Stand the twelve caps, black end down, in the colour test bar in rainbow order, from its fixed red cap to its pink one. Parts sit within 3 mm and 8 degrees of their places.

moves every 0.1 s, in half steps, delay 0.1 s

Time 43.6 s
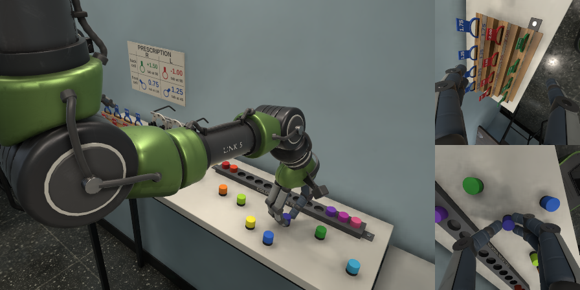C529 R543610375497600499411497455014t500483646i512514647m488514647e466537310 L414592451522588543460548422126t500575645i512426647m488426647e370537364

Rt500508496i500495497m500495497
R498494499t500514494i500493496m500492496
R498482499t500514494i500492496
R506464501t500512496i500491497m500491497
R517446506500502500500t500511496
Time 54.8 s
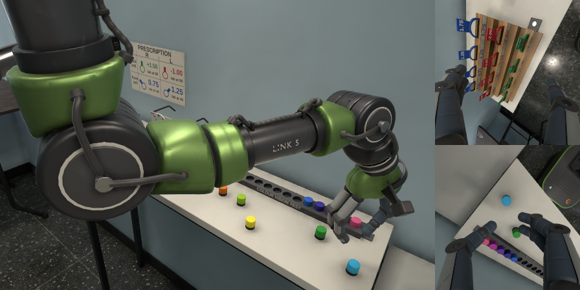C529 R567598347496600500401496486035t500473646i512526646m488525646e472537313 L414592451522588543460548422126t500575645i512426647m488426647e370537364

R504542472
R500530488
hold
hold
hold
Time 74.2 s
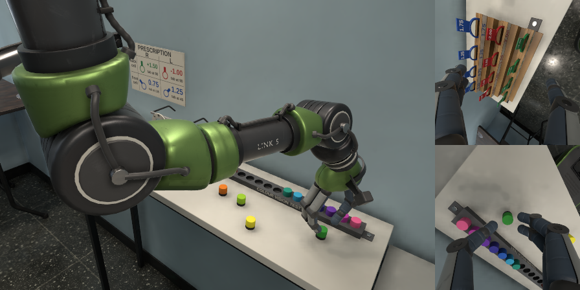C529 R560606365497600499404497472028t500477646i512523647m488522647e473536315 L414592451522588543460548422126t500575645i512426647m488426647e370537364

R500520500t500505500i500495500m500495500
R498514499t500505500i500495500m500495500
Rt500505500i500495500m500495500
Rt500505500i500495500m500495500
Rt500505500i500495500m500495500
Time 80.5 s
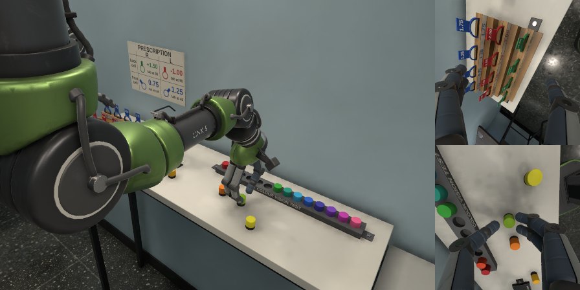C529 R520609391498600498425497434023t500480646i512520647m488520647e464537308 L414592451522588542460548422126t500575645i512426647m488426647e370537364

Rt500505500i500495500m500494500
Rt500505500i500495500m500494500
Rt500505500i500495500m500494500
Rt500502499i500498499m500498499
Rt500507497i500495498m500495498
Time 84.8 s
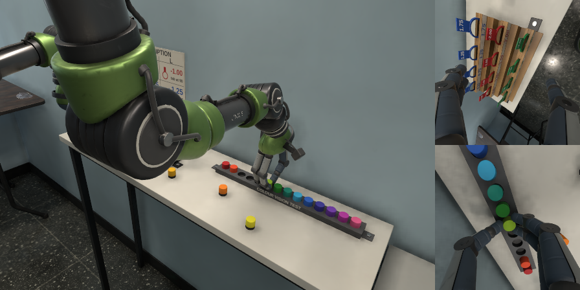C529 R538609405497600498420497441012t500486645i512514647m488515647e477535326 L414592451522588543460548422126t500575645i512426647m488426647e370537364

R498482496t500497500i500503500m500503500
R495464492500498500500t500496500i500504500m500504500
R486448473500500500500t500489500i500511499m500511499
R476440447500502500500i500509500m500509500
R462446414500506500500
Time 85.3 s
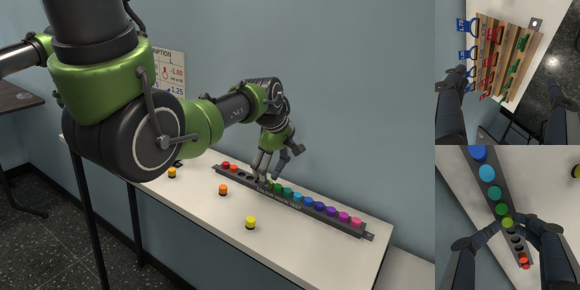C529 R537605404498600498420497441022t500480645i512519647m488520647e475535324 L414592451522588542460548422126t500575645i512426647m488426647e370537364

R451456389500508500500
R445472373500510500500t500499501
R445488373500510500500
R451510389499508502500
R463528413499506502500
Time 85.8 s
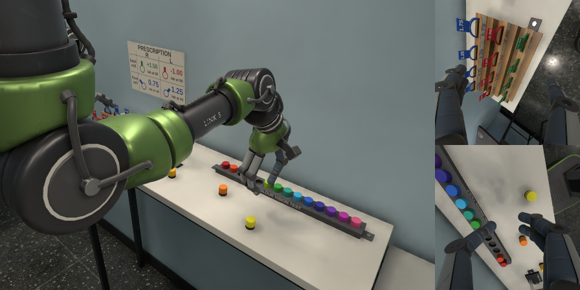C529 R527597381498600499416497445036t500473646i512526647m488526647e459536302 L414592451522588543460548422126t500575645i512426647m488426647e370537364

R476540445
R488542471
R496532488
hold
hold
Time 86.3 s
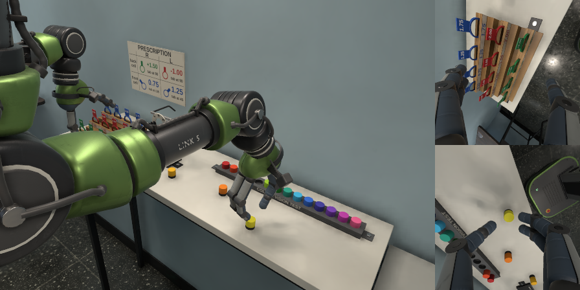C529 R523604372497600498415496447036t500473646i512526647m488526647e455535298 L414592451522588542460548422126t500575645i512426647m488426647e370537364

hold
hold
R498510499498502499500t500506500i500495500m500495500
R497522501
R497530501t500506500i500495500m500495500
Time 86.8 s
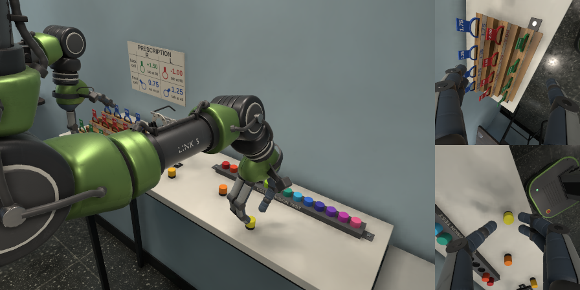C529 R523606372497600498415496448030t500476646i512523647m488523647e456535298 L414592451522588543460548422126t500575645i512426647m488426647e370537364

R498530499t500506500i500495500m500495500
R500522500t500506500i500495500m500495500
R501514498t500506500i500495500m500495500
Rt500506500i500495500m500494500
Rt500506500i500495500m500495500
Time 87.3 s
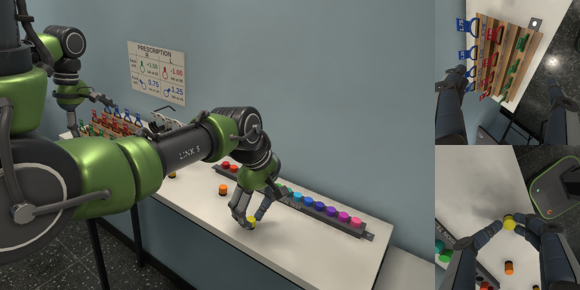C529 R523610372497600497415496448015t500484646i512517647m488517647e456535299 L414592451522588543460548422126t500575645i512426647m488426647e370537364

Rt500501500i500495500m500498500
Rt500504498i500497499m500497499
R498500499t500509496i500494497m500493497
Rt500513494i500492496m500491496
R498492499t500510496i500494497m500493497
R498480499i500493497m500493497
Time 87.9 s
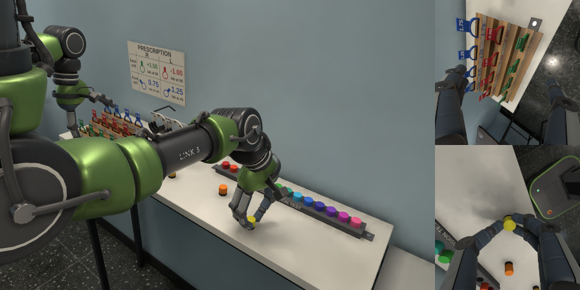C529 R523610372497600498415496448011t500487645i512515646m488515647e456535299 L414592451522588542460548422126t500575645i512426647m488426647e370537364

R501464506i500493498
R504450519500496500500m500492497
R512442548500492500500
R520442581500488500500t500510496i500492497m500491497
R526450609500486500500
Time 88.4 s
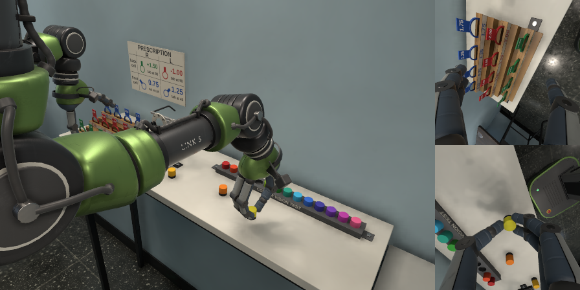C529 R524602376497600498416497446011t500487645i512515647m488515646e459536302 L414592451522588543460548422126t500575645i512426647m488426647e370537364

R530462625500484500500i500491497
R531476628500482500500t500511496
R529490620500484500500
R522508601500486500500
R516524576502490501500m500490497
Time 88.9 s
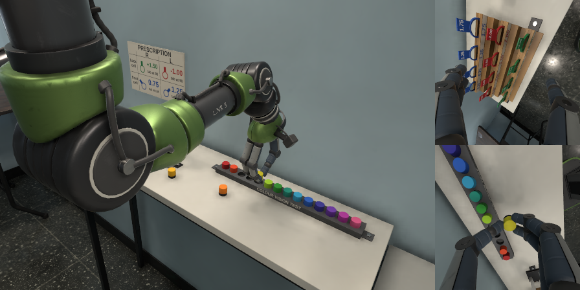C529 R531597401498600497423496437011t500487645i512515646m488515646e472536320 L414592451522588542460548422126t500575645i512426647m488426647e370537364

R511536550503492499500t500512495i500490496m500489496
R506542525
R501534510
R499520502
R500508500500500500500
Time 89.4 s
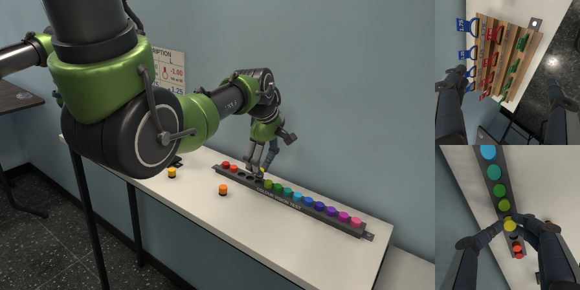C529 R532604409498600497425496434011t500487645i512515646m488515646e476535326 L414592451522588543460548422126t500575645i512426647m488426647e369537364

hold
hold
hold
R499506497
R499514497
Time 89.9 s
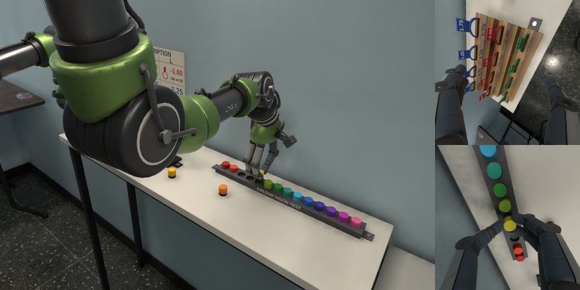C529 R533605409498600497425496434011t500487645i512515646m488515646e476535326 L414592451522588542460548422126t500575645i512426647m488426647e370537364

R499518497
R499520497
R499516497
R499514497
hold
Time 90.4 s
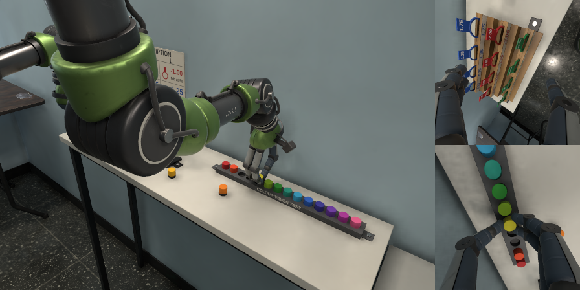C529 R533608409498600497425496434011t500487645i512515646m488515646e476535327 L414592451522588542460548422126t500575645i512426647m488426647e370537364

R498504499
hold
hold
Rt500509496i500492497m500492497
R498500499500502500500t500503499i500497499m500497499
R498500499500504500500t500499500i500501500m500501500
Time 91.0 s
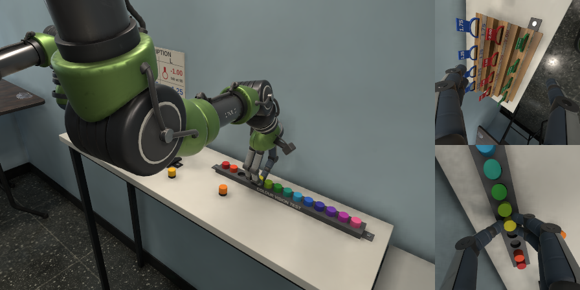C529 R533609409498600497425497434011t500487645i512515646m488515647e476535327 L414592451522588543460548422126t500575645i512426647m488426647e370537364

R498498499t500498500i500502500m500502500
R498482499500500500500t500496500i500503500m500503500
R494462499t500495500i500504500m500504500
R481442500t500487500i500511500m500511500
R461434502500502500500t500489500i500508500m500508500
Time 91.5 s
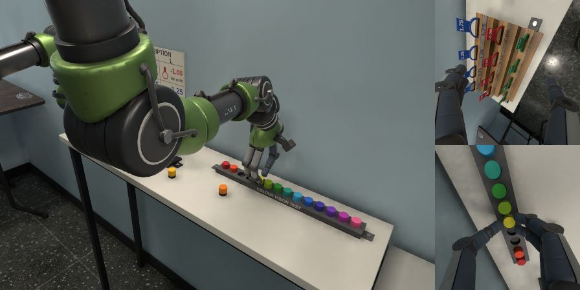C529 R532604409498600497425497434023t500481645i512520647m488521647e475535326 L414592451522588542460548422126t500575645i512426647m488426647e370537364

R431438509500504500500t500492500
R402446514499508502500
R378460518499510502500
R365472519501512503500
R361480519502512501500
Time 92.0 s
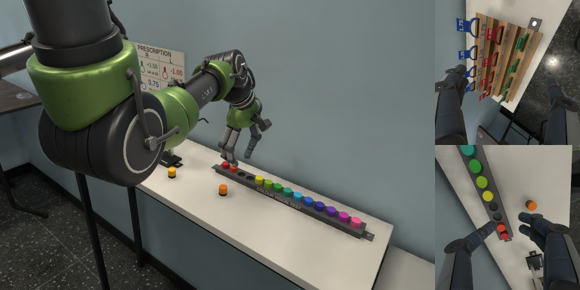C529 R513594412498600497422496438036t500473645i512526647m488526647e470536322 L414592451522588543460548422126t500575645i512426647m488426647e370537364

R359488518502512501500
R361492519502512501500
R366500518502512501500
R379512516500512500500
R397524513500510500500
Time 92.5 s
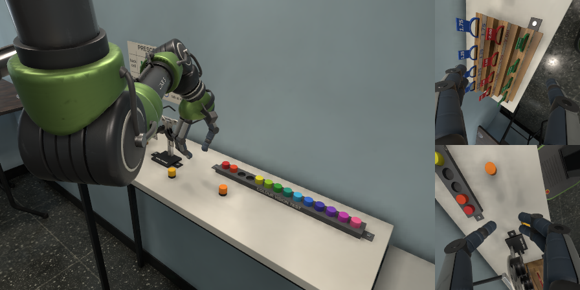C529 R486594416498600498417497445036t500473645i512526647m488526647e467536321 L414592451522588543460548422126t500575645i512426647m488426647e370537364

R424538511
R448548508
R472550504
R486544500
R496530500
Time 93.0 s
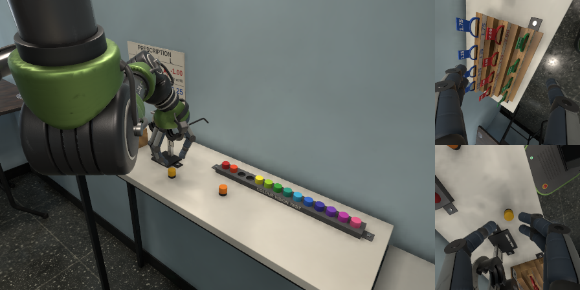C529 R475602418498600498415497447036t500473645i512526647m488526647e466536324 L414592451522588542460548422126t500575645i512426647m488426647e370537364

hold
hold
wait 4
R502500497500502500500
hold
hold
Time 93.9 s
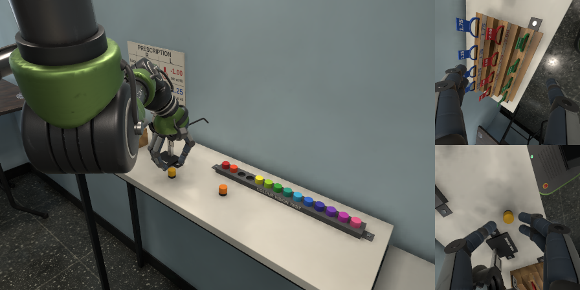C529 R475604418497600498415497448036t500473645i512526647m488526647e466536325 L414592451522588542460548422126t500575645i512426647m488426647e370537364

hold
hold
R499510497t500504500i500495500m500495500
R499520497
R499528497t500504500i500495500m500495500
R498526499502498501500t500504500i500495500m500495500
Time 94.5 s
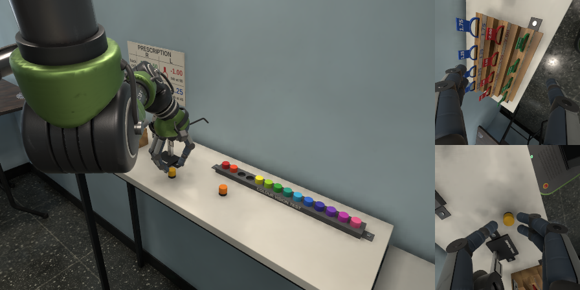C529 R475607418497600498415497448029t500476645i512522647m488522647e466536325 L414592451522588542460548422126t500575645i512426647m488426647e370537364

R498520499t500504500i500495500m500495500
R500512500t500504500i500495500m500495500
R501506498500500500500t500504500i500495500m500495500
Rt500504500i500495500m500495500
Rt500504500i500495500m500495500
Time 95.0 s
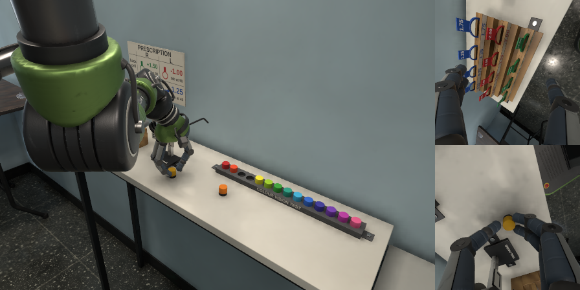C529 R475610418497600498415497447016t500482645i512515647m488515647e466536325 L414592451522588542460548422126t500575645i512426647m488426647e370537364

R499500497t500504501i500495500m500495500
Rt500500501i500499500m500499500
Rt500505498i500496498m500496498
R499492497t500510495i500493496m500492496
R501476498t500513494i500491496m500490496
R508456498
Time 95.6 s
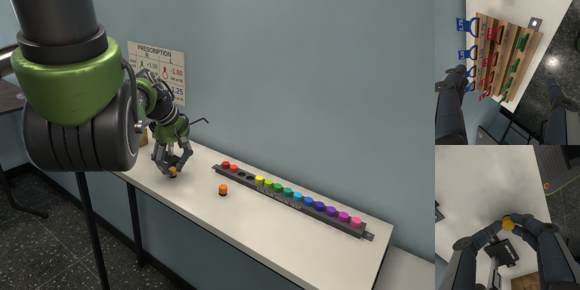C529 R475609418497600498415497447011t500484645i512513646m488513646e466536325 L414592451522588542460548422126t500575645i512426647m488426647e370537364

R524438496500504500500i500491497m500490496
R549432493500508500500
R582434490500512500500
R610446486500516500500
R633460484500520500500
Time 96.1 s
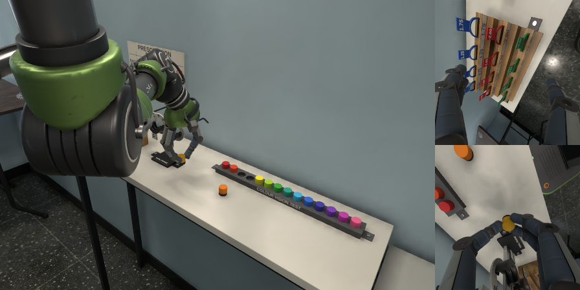C529 R486597417497600499412496452011t500485645i512513646m488513646e467536323 L414592451522588542460548422126t500575645i512426647m488426647e370537364

R643472483500522500500
R647480484500522500500
R645492483499520497500
R637504485499520497500
R616524485499516497500
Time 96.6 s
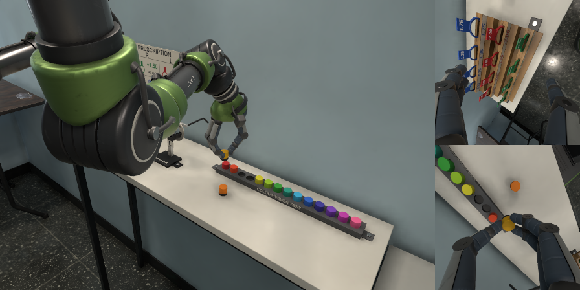C529 R515594414496600499406496466011t500485645i512513646m488513646e472535327 L414592451522588542460548422126t500575645i512426647m488426647e370537364

R587544489501512498500
R556556490501508498500
R529554495
R511540497
R501524498
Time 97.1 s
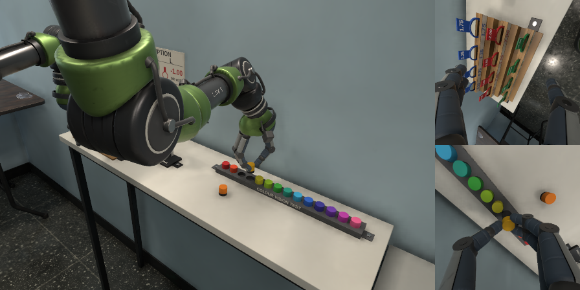C529 R527603413497600499404496471011t500485645i512513646m488513646e476534331 L414592451522588542460548422126t500575645i512426647m488426647e369537364

hold
hold
hold
R499504497
R499510497
R498514496
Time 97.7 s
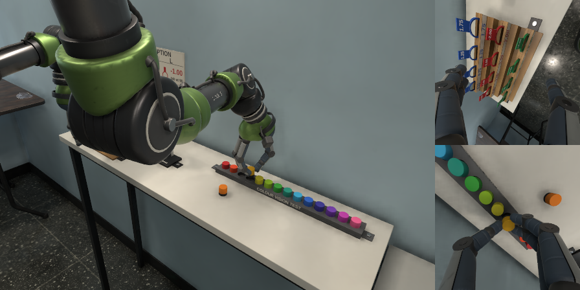C529 R527605413497600499404497471011t500485645i512513646m488513646e476534331 L414592451522588542460548422126t500575645i512426647m488426647e369537364

R498518499
R498516499
R498514499
R498510499
hold
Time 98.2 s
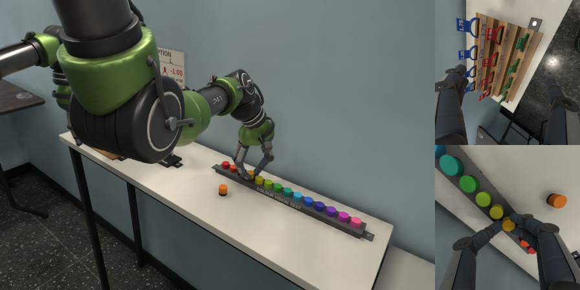C529 R527608413497600499404497471011t500485645i512512646m488513646e476534331 L414592451522588542460548422126t500575645i512426647m488426647e370537364

hold
hold
R499498497
hold
Rt500506498i500495498m500495498
Rt500499500i500499500m500499500
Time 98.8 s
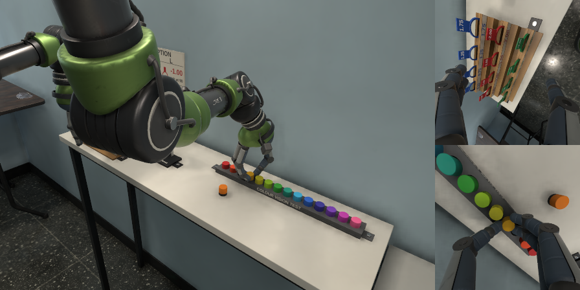C529 R527609413497600499404497471011t500485645i512512646m488513646e476534331 L414592451522588542460548422126t500575645i512426647m488426647e369537364

R499498497500498500500t500498500i500502500m500502500
Rt500497500i500503500m500503500
R498490499t500497500i500504500m500504500
R498476499t500492500i500510500m500510500
R493460496500496500500t500492500i500511500m500510500
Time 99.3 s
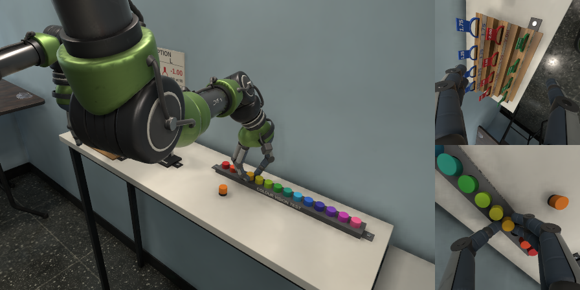C529 R527609413497600499404497471017t500481645i512515646m488516647e476534331 L414592451522588542460548422126t500575645i512426647m488426647e369537364

R484450488500488500500
R471448479500478500500
R460454470500468500500
R451462465500460500500t500499501
R445472460500454500500
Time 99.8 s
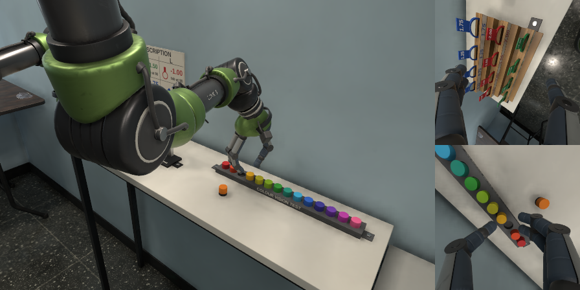C529 R522599410497600499409497459035t500473645i512526646m488526647e472536323 L414592451522588542460548422126t500575645i512426647m488426647e369537364

R445484460499454502500
R446494462499456502500
R453510466499462502500
R460526470500466500500
R471536479500476500500
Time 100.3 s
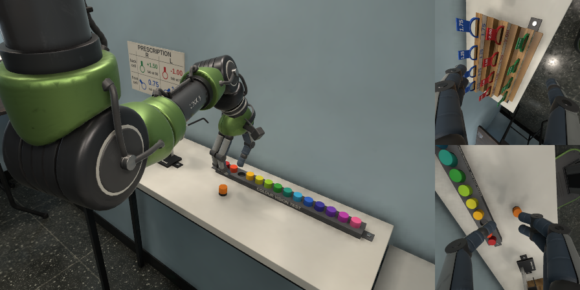C529 R512597402497600497425496434036t500473646i512526646m488526647e467537312 L414592451522588542460548422126t500575645i512426647m488426647e370537364

R482540487
R492534495
hold
hold
hold
